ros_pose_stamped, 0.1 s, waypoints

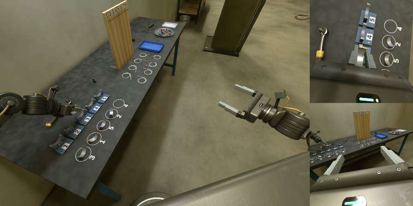R 412 -418 264, 88 46 -11, 47 -87 14, 110. L 667 271 93, 48 -35 -81, -58 -81 0, 20. Camera 124 -20 669, 62 -17 -76, -26 -96 0
right_pose: {position: {x: 0.4115, y: -0.4183, z: 0.2639}, orientation: {x: -0.708, y: -0.227, z: -0.659, w: 0.114}}
right_gripper: {position: 0.1100}
left_pose: {position: {x: 0.6666, y: 0.2705, z: 0.0931}, orientation: {x: 0.905, y: -0.292, z: 0.295, w: 0.096}}
left_gripper: {position: 0.0198}

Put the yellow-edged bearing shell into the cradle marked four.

right_pose: {position: {x: 0.4118, y: -0.4186, z: 0.2636}, orientation: {x: -0.708, y: -0.227, z: -0.659, w: 0.114}}
left_pose: {position: {x: 0.7274, y: 0.2278, z: 0.0882}, orientation: {x: 0.902, y: -0.296, z: 0.299, w: 0.096}}
left_gripper: {position: 0.0171}
